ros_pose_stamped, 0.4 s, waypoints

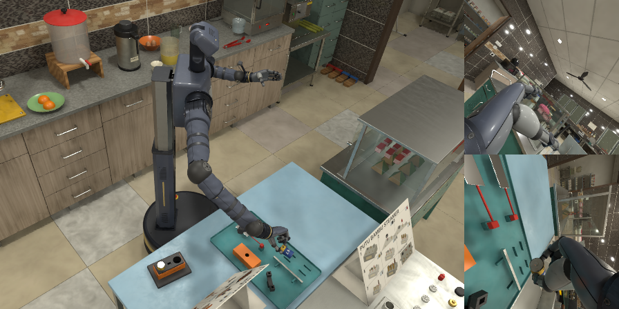R 470 -637 912, 52 -36 -78, 53 85 -3, 14, tips 16 26 124, 15 67 125, 7 43 65, -10 41 58, -21 39 54. L 463 313 1170, 50 -86 8, -80 -50 -33, 96, tips 15 12 123, 21 -106 124, 4 -106 125, -13 -107 122, -28 -104 102. Base. Camera 116 -1611 2308, 7 74 -67, 100 -1 9
right_pose: {position: {x: 0.4700, y: -0.6372, z: 0.9117}, orientation: {x: 0.255, y: 0.908, z: -0.107, w: 0.315}}
right_gripper: {position: 0.0144}
right_thumb: {thumb_x: 0.0155, thumb_y: 0.0255, thumb_z: 0.1242}
right_index: {index_x: 0.0150, index_y: 0.0666, index_z: 0.1253}
right_middle: {middle_x: 0.0067, middle_y: 0.0432, middle_z: 0.0646}
right_ring: {ring_x: -0.0100, ring_y: 0.0414, ring_z: 0.0581}
right_little: {little_x: -0.0208, little_y: 0.0385, little_z: 0.0541}
left_pose: {position: {x: 0.4627, y: 0.3134, z: 1.1698}, orientation: {x: 0.521, y: -0.432, z: 0.690, w: 0.257}}
left_gripper: {position: 0.0960}
left_thumb: {thumb_x: 0.0150, thumb_y: 0.0120, thumb_z: 0.1231}
left_index: {index_x: 0.0211, index_y: -0.1056, index_z: 0.1242}
left_middle: {middle_x: 0.0040, middle_y: -0.1062, middle_z: 0.1253}
left_ring: {ring_x: -0.0126, ring_y: -0.1069, ring_z: 0.1215}
left_little: {little_x: -0.0281, little_y: -0.1044, little_z: 0.1022}
base: {forward: 0.0000, left: 0.0000, turn_left: 0.000}

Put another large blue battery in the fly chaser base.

right_pose: {position: {x: 0.3769, y: -0.6355, z: 0.9323}, orientation: {x: 0.140, y: 0.957, z: -0.095, w: 0.237}}
right_gripper: {position: 0.0005}
right_thumb: {thumb_x: 0.0162, thumb_y: 0.0446, thumb_z: 0.1185}
right_index: {index_x: 0.0179, index_y: 0.0465, index_z: 0.1189}
right_middle: {middle_x: 0.0066, middle_y: 0.0433, middle_z: 0.0646}
right_ring: {ring_x: -0.0102, ring_y: 0.0416, ring_z: 0.0581}
right_little: {little_x: -0.0202, little_y: 0.0385, little_z: 0.0546}
left_pose: {position: {x: 0.4628, y: 0.3138, z: 1.1697}, orientation: {x: 0.521, y: -0.431, z: 0.690, w: 0.257}}
base: {forward: 0.0004, left: 0.0000, turn_left: 0.000}
